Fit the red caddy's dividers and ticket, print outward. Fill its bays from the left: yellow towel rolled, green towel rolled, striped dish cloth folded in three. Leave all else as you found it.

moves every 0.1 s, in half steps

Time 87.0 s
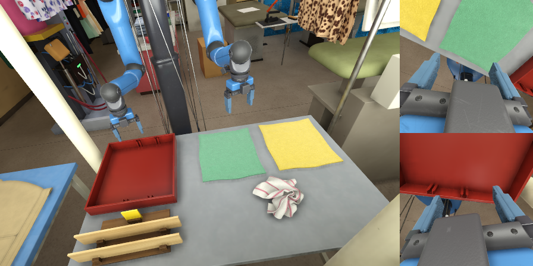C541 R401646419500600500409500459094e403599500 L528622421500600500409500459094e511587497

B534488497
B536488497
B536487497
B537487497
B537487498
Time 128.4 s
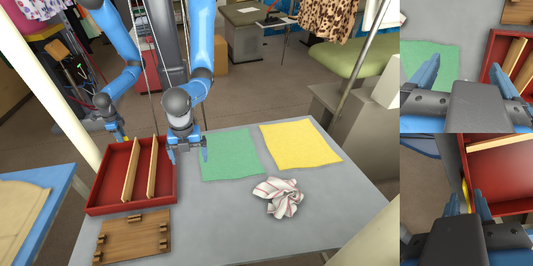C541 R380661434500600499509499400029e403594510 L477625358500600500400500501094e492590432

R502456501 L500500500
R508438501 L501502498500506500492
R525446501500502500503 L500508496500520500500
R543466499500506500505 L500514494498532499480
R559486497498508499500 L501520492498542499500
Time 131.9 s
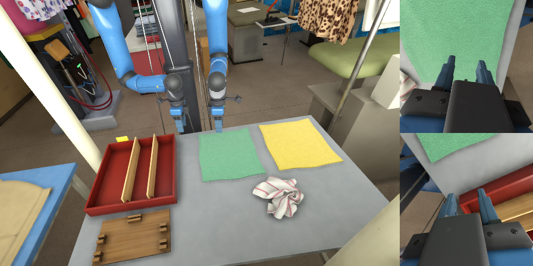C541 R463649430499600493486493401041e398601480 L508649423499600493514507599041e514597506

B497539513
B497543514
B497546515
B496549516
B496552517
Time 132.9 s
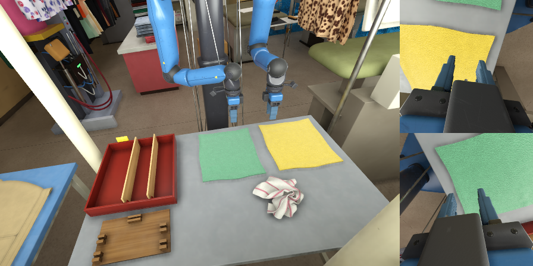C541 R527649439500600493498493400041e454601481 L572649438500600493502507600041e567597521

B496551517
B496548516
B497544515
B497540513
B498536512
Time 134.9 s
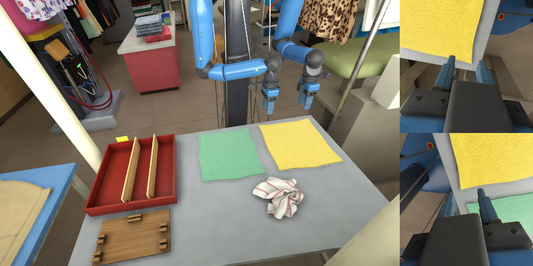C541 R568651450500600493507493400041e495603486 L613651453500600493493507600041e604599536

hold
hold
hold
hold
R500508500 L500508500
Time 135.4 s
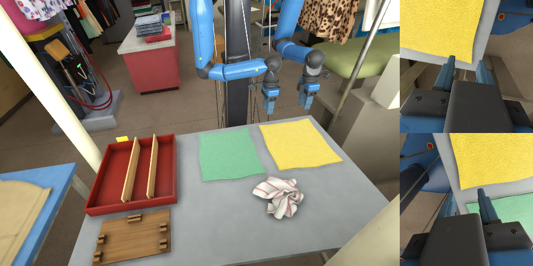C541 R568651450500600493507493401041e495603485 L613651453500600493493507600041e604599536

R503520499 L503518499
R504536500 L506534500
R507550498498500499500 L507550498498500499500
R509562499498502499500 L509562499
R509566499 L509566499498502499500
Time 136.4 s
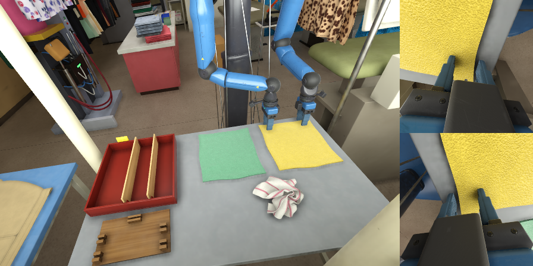C541 R571677449500600491506491401041e498603484 L616677452500600491494509599041e602600534

R499506502500500500480 L499504502500500500480
R501504498500500500500
R500504496500500500490 L500506500502500501490
R500504496502500501500 L501504496500500500490
R498504499502500501494 L501502498500500500490
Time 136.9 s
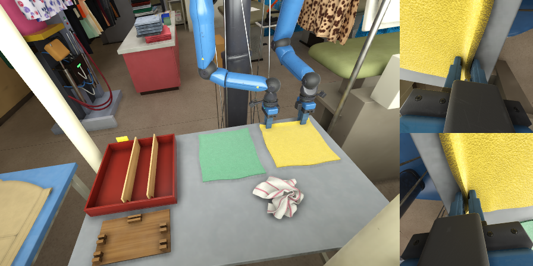C541 R571677449501600491506491401007e498603484 L616677452500600491494509599028e602600534

R498504499502500501500 L500504500502500501490
R499504502502500501497 L499504502503500499490
L499504502503500499490
R497504501502500501500 L501504503502500501494
hold
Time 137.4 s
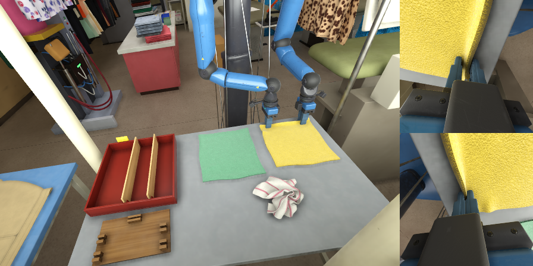C541 R571677450501600492506492401004e498603484 L616677452501600491494509599015e602600533

L499504502502500501500
R497504501502500501506
hold
hold
L499504502502500501497
hold
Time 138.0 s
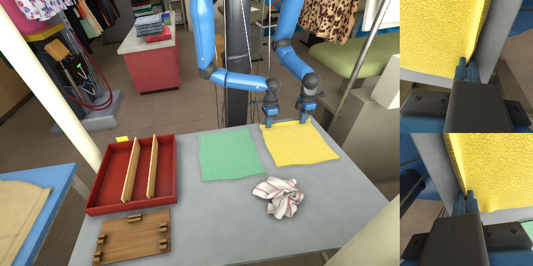C541 R571677450501600492506492401005e498603484 L616677452500600492494508599004e602600533

hold
hold
R498496499506500500500 L500496500506500500500
R499486497510500502500 L501486498511500500507
R499470491516500502500 L501470492517500500500
R501458485523500502500 L501460485523500502500
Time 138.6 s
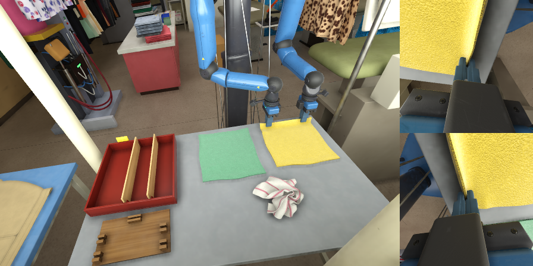C541 R571672448500600501506501400004e500604484 L616672451500600501494499600004e603601530

R501464475529500503500 L500464477529500503500
R502476467535500503500 L501474468535500503500
R504492463535500503500 L504490463538500502500
R504504463535500503500 L504502461536500501500
R502518467529500503500 L503516465532500501500
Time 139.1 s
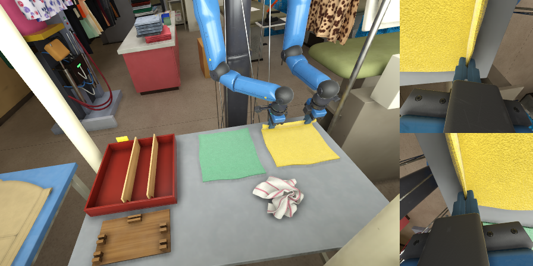C541 R572669439498594533505533406004e512603474 L617669442498595532494468594005e607603504

R500524477523500502500 L501524475525500503500
R498520499515500501500 L499518497515500501500
R499510515506500500518 L498510516506500500517
R498504512500500500500 L499504513500500500500
R498500499494500500538 L501498498494500500538
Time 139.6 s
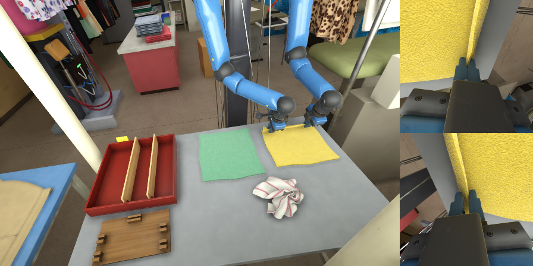C541 R571673439497591541505541409021e517601468 L617673441497591541494459591005e608602495

R502498490492500499500 L500498489492500499500
R502498488492500499532 L501498487492500499540
R501494487490500498500 L501494487489500500540
R500488489485500499500 L500488489484500498500
R501474492473500498500 L500476494473500498500
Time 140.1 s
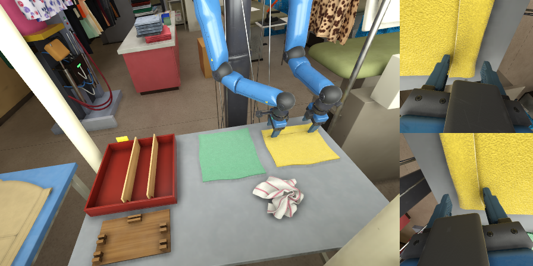C541 R572671435498596529506529405060e515602471 L617671438498596529494471596060e608603498

R499460497462500498488 L501462498462500498489
R498456521458500499500 L498456521458500497500
R497460542458500497480 L497460542458500497480
R497470546467500498500 L497470546467500498500
R498480540477500498500 L498480540477500498500
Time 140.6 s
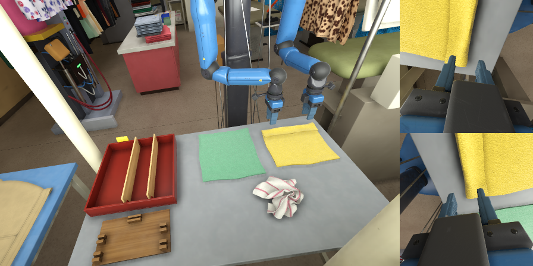C541 R571660443500600494506494400040e501603483 L616660446500600494494506600040e604602526

R498492521490500498500 L498490521
L500498504497500501500
R501500496
L500502500500500500500
hold
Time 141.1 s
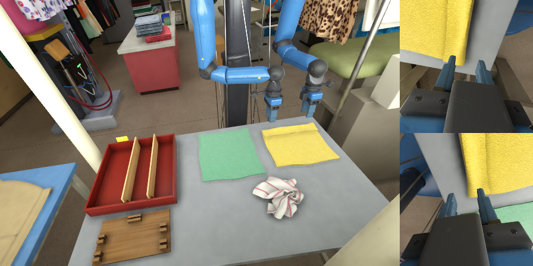C541 R571660444501600492506492401040e498603484 L616660447500600491494509599040e603600531

hold
hold
R499500502
R501500503 L500500500
hold
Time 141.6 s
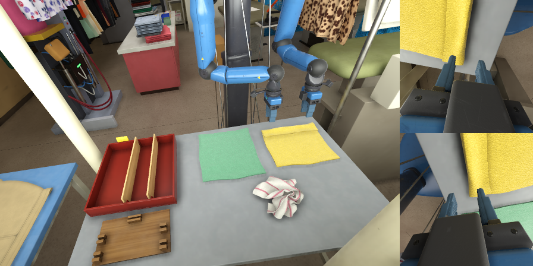C541 R571660445501600492506492401040e498603484 L616660448500600491494509599040e603600532

R500500500
hold
hold
R498516495496500500500 L500514496496500499500
R499534487491500501500 L498532489492500499500
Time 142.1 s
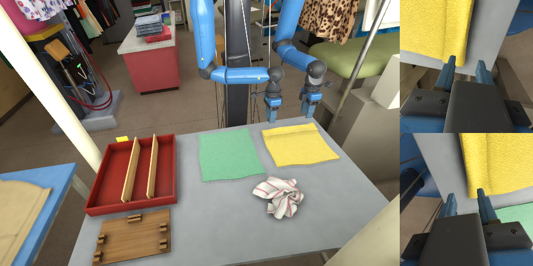C541 R571662444501599489506489401040e498603484 L616662447501599489494511599040e603600532

R498552482489498500500 L497552486489500500500
R499562480487498499500 L498564484487498499500
R499558487489500500500 L500560489
R500546496494500500490 L500546496496500499491
R500526500 L500524500
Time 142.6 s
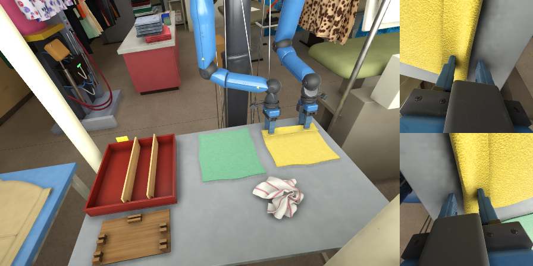C541 R571676441500598481507481402040e499603484 L616676444502598483493517598040e603600531

R500508500500500500481 L500506500498500499481
L500506500500500500500
R500506496500500500476 L502504494500500500478
L501504498502500501500
R498506499502500501494 L501504498502500501494
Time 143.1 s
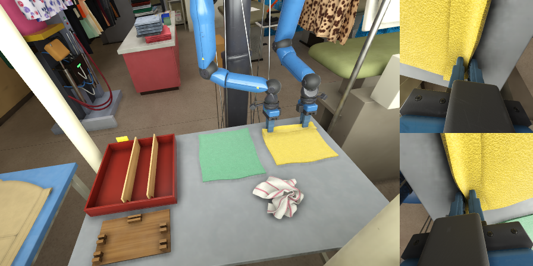C541 R571676441501598482507482402008e499603484 L616676444502598483493518598008e603600531

hold
R496508500504500501497 L500508500502500501497
hold
hold
L502508501
hold
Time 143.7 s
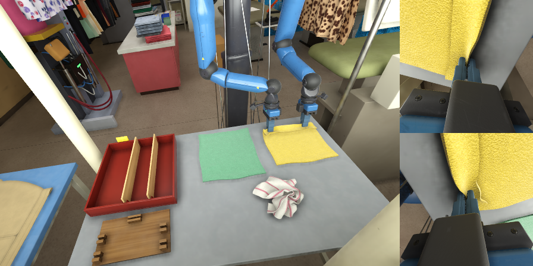C541 R571676441502598483506483402005e499603484 L615676444501598483493517598006e603600531

R496508500501500503505
L502510501503500499505
hold
hold
L502510501502500501500
hold
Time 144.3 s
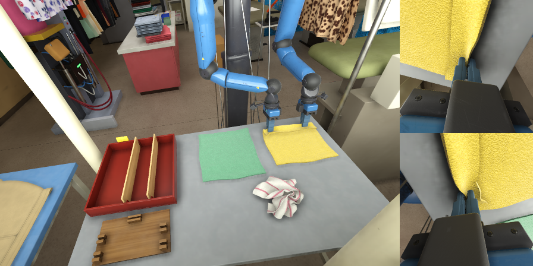C541 R571676441501598482507482402006e499603484 L615676444501599483493517598006e603600531

hold
R494498498509500504500 L501498496508500501500
R496486494516500502500 L502488494517500500500
R499472487527500502500 L503474486527500502500
R500462478537500504500 L502462477535500503500
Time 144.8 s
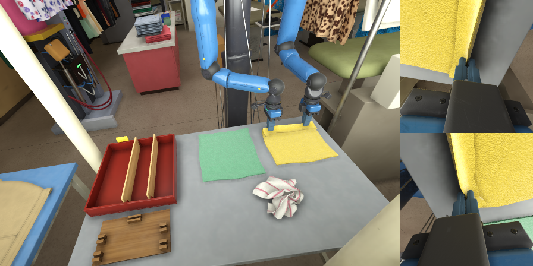C541 R571671439500600498507498400005e502604483 L616672442500600497493503600005e605602524

R501468468541500505500 L502468467544500504500
R502484460543500506500 L502482460546500503500
R503498454542500503500 L505496455544500502500
R503508454537500504500 L505506455538500502500
R503516458531500503500 L503514458532500501500
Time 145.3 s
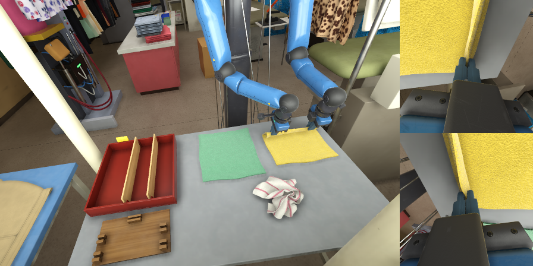C541 R572670427497594535506535407005e518601466 L617670431498594535494465593005e609602491

R502520467525500501500 L503520465525500501500
R499518487517500500500 L501518485518500503500
R499512504510500502515 L499510504510500502515
R499506504502500501500 L500504504
R499502497494500500533 L501500498496500499534
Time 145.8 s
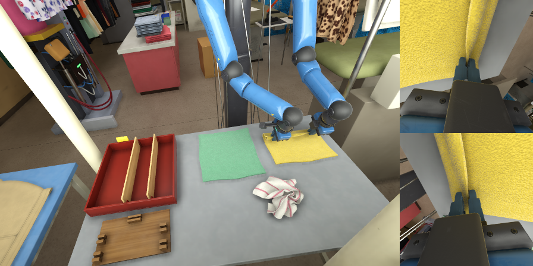C541 R572673425497589545506545411020e525596456 L617673428497589546494454589005e610598477

R501500492492500499500 L501500492492500499500
R502498490492500499530 L499500491492500499540
R500498489492500499500 L500498489492500499536
R499496491489500500508 L500494489489500500524
R501488492481500499500 L501486492481500499500
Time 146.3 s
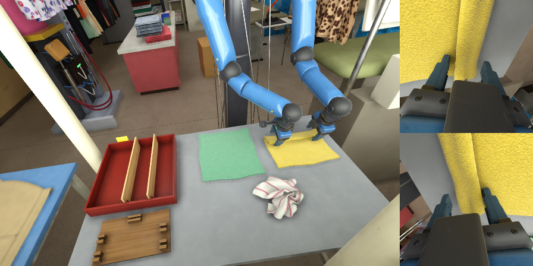C541 R572672422497593536506536407060e523598458 L617672425498593537494463593060e610599479

R500478494471500497500 L502478494471500497500
R501468498465500497500 L501470498465500497500
R500464504462500498487 L499464504460500498487
R499464525462500498500 L497464525460500498500
R495466545465500497481 L496466544465500497481
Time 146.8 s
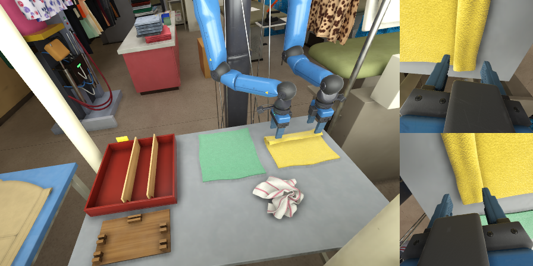C541 R572663425499600503507503400050e513602473 L617663428500600503493497600060e608603502

R495474545471500497500 L497474546473500498500
R497484535481500499500 L497482535481500499500
R500492517492500499500 L497492518
L499500504498500499500
hold
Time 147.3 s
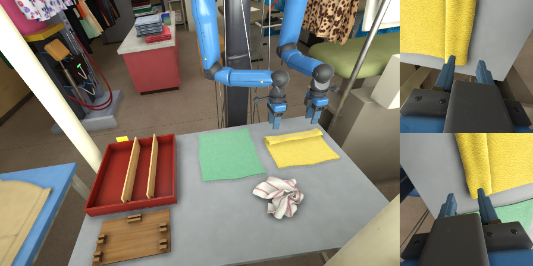C541 R571660431501600491507491401041e505603481 L616660434501600491493509599041e605603518

L501502498
R499500502
hold
hold
hold
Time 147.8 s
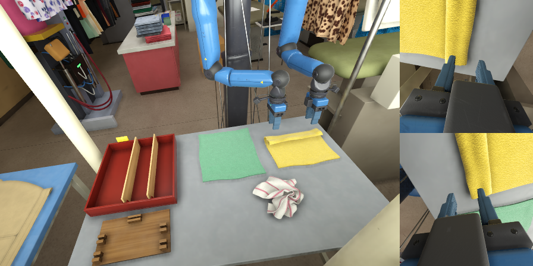C541 R571660431500600491507491401041e505603481 L616660434501600491493509599041e606603518

hold
hold
hold
R500500500 L500500500
R501500498 L501500498
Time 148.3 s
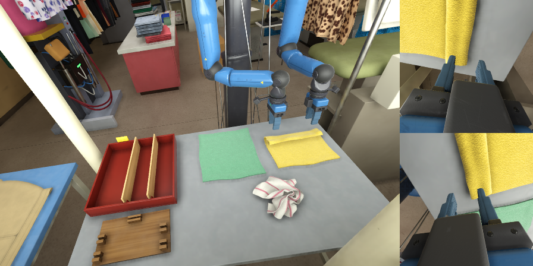C541 R571660431500600491507491401041e505603481 L616660434501600491493509599041e606603518

hold
hold
hold
R500516496496498500500 L501516498496498500500
R498534489492496499500 L500534496492496499500
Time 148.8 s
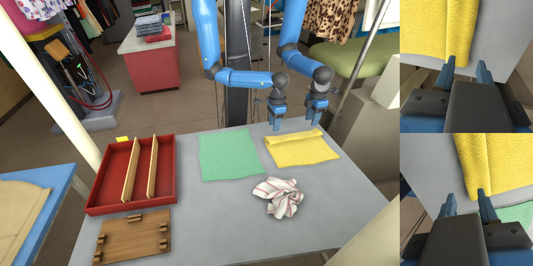C541 R571663430500599489508489401041e505603481 L616663433501599489492511599041e605603518

R498550482490496498500 L498550495489496500500
R499558480487496499500 L497560492487496499500
R501554487490496498500 L498556493490496498500
R500544496496498499490 L499544497496498500491
R498526499 L500524500
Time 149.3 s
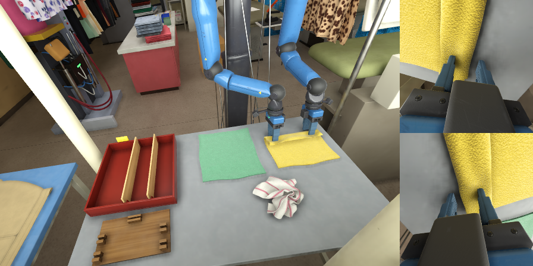C541 R571676426501598482510482402041e505603481 L616676432501598482489518598041e605603520

R500508500500500500481 L500508500500500500481
hold
R499504502502500501490 L500504500502500501477
hold
R497506501502500501493 L501506503503500499493
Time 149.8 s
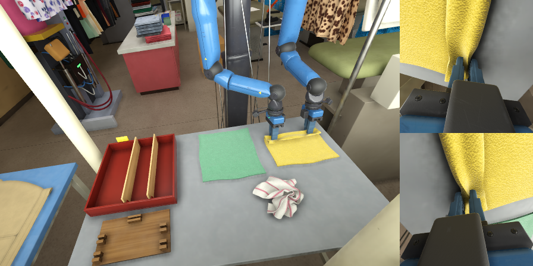C541 R571676426502598482510482402010e505603480 L616676432502598482489518598008e605603520

R497506501504500501500
L500508500504502501500
hold
L502508501503500499497
hold
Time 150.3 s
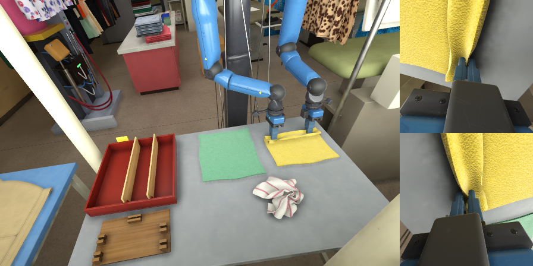C541 R571675426502598482510482402010e505603480 L616675432502598483490517598005e605603519

hold
hold
R499500497508500501500 L503500499508500501500
R498490493512500502500 L502490494514500503507
R501476487520500503496 L502478488521500502500
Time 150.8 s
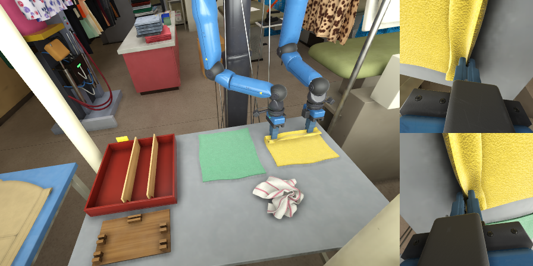C541 R571674426501599488510488401008e506603479 L616674431501599489489511599004e606603517

R503462480529500503500 L503464480527500502500
R503464469533500504500 L503464469535500505500
R504474463536500505500 L504474461537500504500
R504486456539500504500 L505484455539500504500
R505496453537500504500 L506494451537500504500
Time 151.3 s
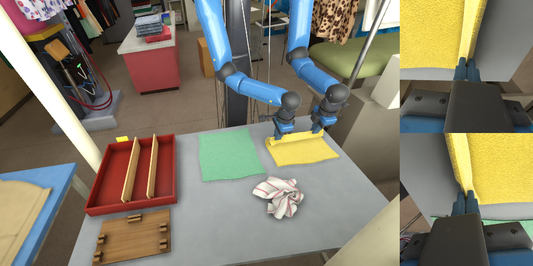C541 R572667416498598522510522403006e519600464 L617667421497598522490478597005e609602491

R505506455533500504500 L506504451533500504500
R504512461528500504500 L505514459531500503500
R503518469525500503500 L504518467525500503500
R502520473521500502500 L502520473519500501500
R500516478515500501515 L501518481513500501516
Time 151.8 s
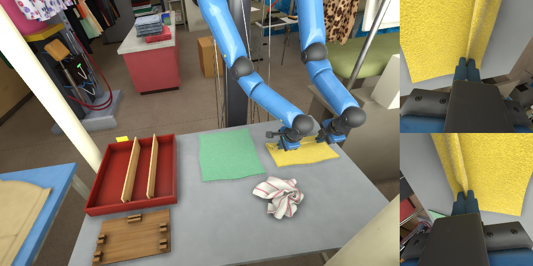C541 R573671406495589545509545411006e532588441 L618671411495589545491455589005e612590460

R501506487502500501500 L501508487502500501500
R499500491494500500534 L501500492496500500535
R500498494492500499500 L502496494492500499500
R501496492492500499530 L500496494490500498540
R501498492491500501500 L501498492490500498539
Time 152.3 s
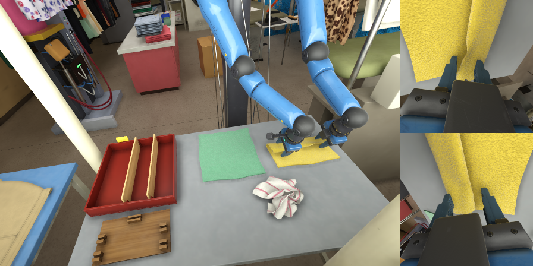C541 R574671403496591540509541409058e533586439 L618671408496591540490460591041e613588458

R501494492485500499506 L502492488485500499526
R502482490474500496500 L502482490475500497500
R500470496465500497500 L500472496467500496500
R499464504461500496500 L498466506461500496500
R497466518459500495487 L497466518459500495488
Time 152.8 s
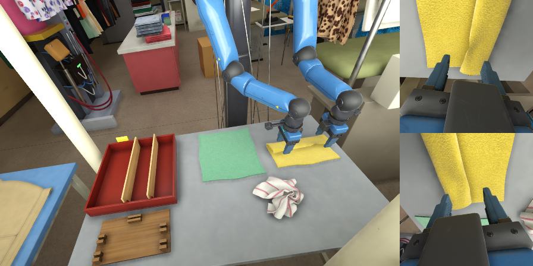C541 R574665402499599512510513401060e525596454 L619665407499599513490487599060e611597475

R496472539458500497500 L496470537459500495500
R495478545465500497483 L495476545465500497483
R496484539475500497500 L495484541475500499500
R499492525485500499500 L497492525485500499500
R498498510494500500500 L498500510
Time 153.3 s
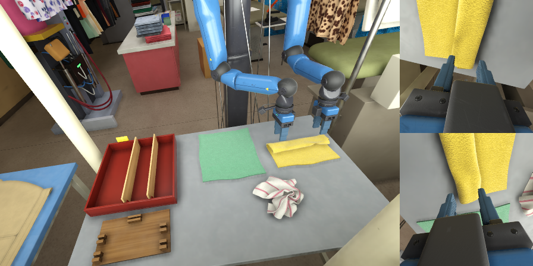C541 R573660412501599487510487401043e513602472 L618660416501599488489512599043e608603502

L500502500498500499500
R501502498
hold
R500506504498500499500 L499506504498500499500
R497520507492500499500 L495520507492502499500
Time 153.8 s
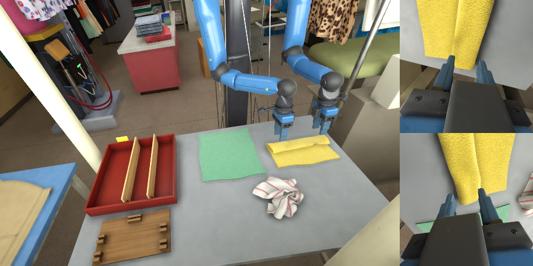C541 R573661412501599486510486401043e513602473 L618661416502599486490514598043e607603503

R496538509488500498500 L495536509487502499500
R496552511485500499500 L494552510484502498500
R495556509485500499500 L495554509485502499500
R498550506 L498550506492502499500
R499534502496500499490 L499536502496500499490
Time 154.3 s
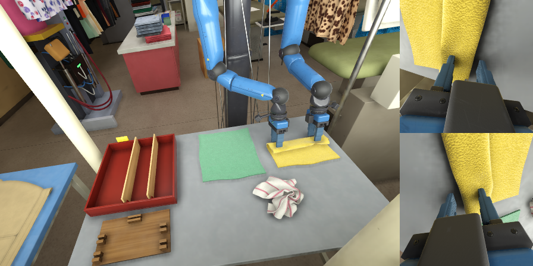C541 R572674414502597476509476403043e509603477 L616674418502597476492524597043e607603510

R500516500 L500518500
R500506500502500501480 L500506500500500500480
R499504502 L500502500502500501500
R499504502503500499469 L500504500502500501470
R500506500 L501506503
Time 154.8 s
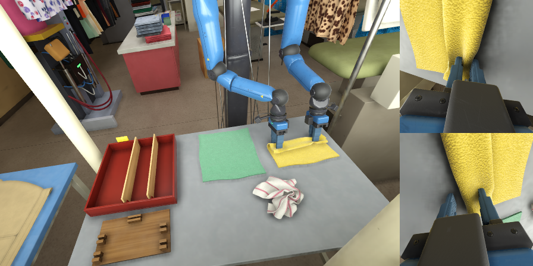C541 R572675414503597476509475404043e509603477 L616675418502597475492525596016e607603510

R500506500502500501463 L500506504504500501491
R499506502504500501500 L501508503504500501492
L502512501
L502510501504500500500
hold
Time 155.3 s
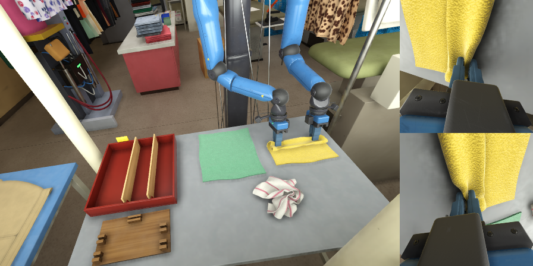C541 R572675414503597476509476403009e510603476 L616675418502597476492524597011e607603510

hold
R496512500504500501496
hold
hold
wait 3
R494502498507500503500 L503502499506500500500
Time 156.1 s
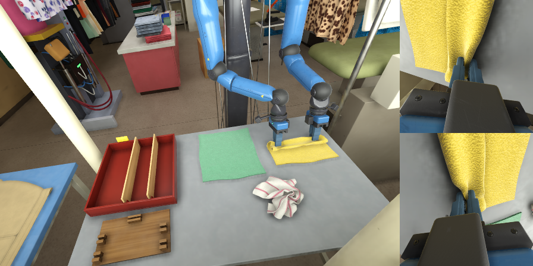C541 R572675414503597476509476403008e510603476 L616675418502597476492524597011e607603509

R496492494514500503500 L502492494513500501500
R499476487520500503504 L502476488521500502490
R500462478528500504500 L503462480529500503500
R501462468533500504500 L504460467533500502500
R502472460535500505500 L504470456535500503500
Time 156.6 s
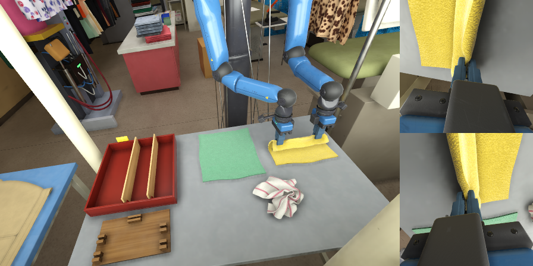C541 R572668409501600497510497401007e516601468 L617668414500600496491504600007e608603495

R503484452536500505500 L504482450537500504497
R506494446536500505500 L506492446537500504500
R505506448531500503500 L507504447533500502500
R505514455525500503500 L506512455525500501500
R502518467518500503500 L502516467517500500504
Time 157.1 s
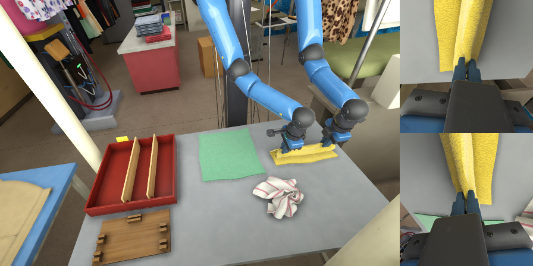C541 R574668395497596527509528404007e531589442 L618668400498596527492473596007e612590461

R501520475513500501500 L501520475513500501500
R501520481508500501516 L502520479508500501515
R499510485 L504510484
R501502487497500501536 L502504488498500499521
R500500489494500500500 L501500492496500499500
